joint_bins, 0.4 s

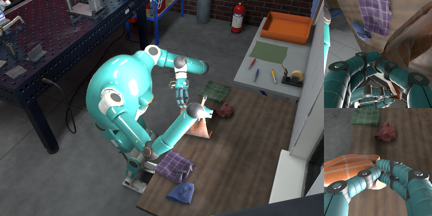R joints 83 40 -11 95 92 -100 62, 530 -55 1033, 1 71 -71, 100 0 0, 0, tips 0 -4 142, 12 6 145, -12 7 145. L joints 90 39 -31 133 68 -92 -1, 410 -51 1032, 35 -63 -69, 28 78 -57, 0, tips 0 5 143, 12 -5 145, -12 -6 145. Torso joints 396. Base. Camera 800 -1060 2078, -33 63 -70, 91 42 -4

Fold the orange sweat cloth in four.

112 143 129 131 137 135 114 0 128 128 128 128 128 128 128 128 128 125 114 109 122 104 135 133 0 128 128 128 128 128 128 128 128 128 128 128 128 128
